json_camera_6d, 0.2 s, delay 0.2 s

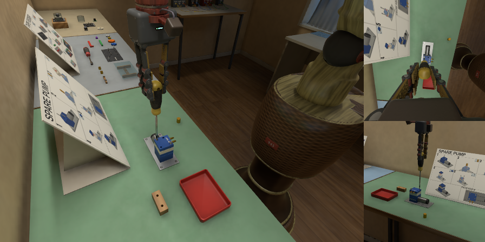R -69 -85 496, -6 76 65, 80 -36 49, 31. Camera 533, 6 -75 -66
{"arm": {"position": [-0.069, -0.085, 0.496], "rotation": [-0.600, -0.544, 0.587, 0.798, -0.355, 0.487], "gripper": 0.031}}

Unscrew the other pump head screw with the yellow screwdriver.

{"arm": {"position": [-0.069, -0.085, 0.497], "rotation": [0.162, -0.632, 0.758, 0.984, 0.161, -0.077], "gripper": 0.000}}
